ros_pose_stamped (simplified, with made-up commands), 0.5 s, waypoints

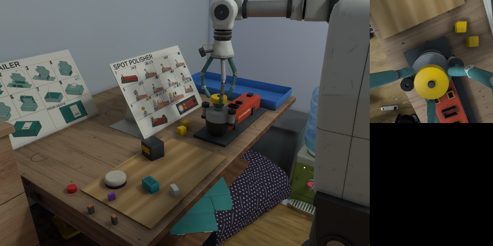R 496 -431 908, 0 0 -100, 63 -78 0, 65, tips 0 -39 200, 34 19 199, -34 20 199. Base. Camera -3 468 1297, 53 -73 -44, -81 -59 0
pose: {position: {x: 0.4964, y: -0.4313, z: 0.9082}, orientation: {x: -0.943, y: -0.333, z: 0.001, w: 0.000}}
gripper: {position: 0.0655}
thumb: {thumb_x: 0.0000, thumb_y: -0.0394, thumb_z: 0.1998}
index: {index_x: 0.0336, index_y: 0.0192, index_z: 0.1992}
middle: {middle_x: -0.0340, middle_y: 0.0196, middle_z: 0.1993}
base: {forward: 0.0000, left: 0.0000, turn_left: 0.000}

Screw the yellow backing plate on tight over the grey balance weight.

pose: {position: {x: 0.4964, y: -0.4316, z: 0.9083}, orientation: {x: -0.791, y: -0.612, z: 0.000, w: 0.001}}
gripper: {position: 0.0521}
thumb: {thumb_x: 0.0000, thumb_y: -0.0305, thumb_z: 0.1998}
index: {index_x: 0.0279, index_y: 0.0163, index_z: 0.1993}
middle: {middle_x: -0.0282, middle_y: 0.0167, middle_z: 0.1994}
base: {forward: 0.0000, left: -0.0001, turn_left: 0.000}
